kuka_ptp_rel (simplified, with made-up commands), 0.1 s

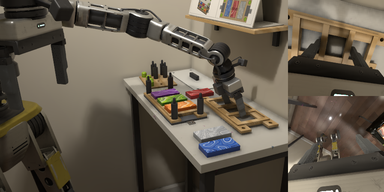R joints 115 56 -93 121 -69 98 -114, 348 -205 295, 0 0 -100, 0 -100 0, 110. L joints 73 38 -92 45 -107 58 -128, 616 416 24, 27 20 -94, 61 -80 0, 86. Torso joints 450. Base. Camera 701 -591 465, -36 86 -37, 93 37 -5

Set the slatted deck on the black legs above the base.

L: PTP_REL {A1 2.00, A2 3.26, A3 -0.19, A4 6.02, A5 -0.77, A6 2.45, A7 2.35}
L: GRIP(76.3)
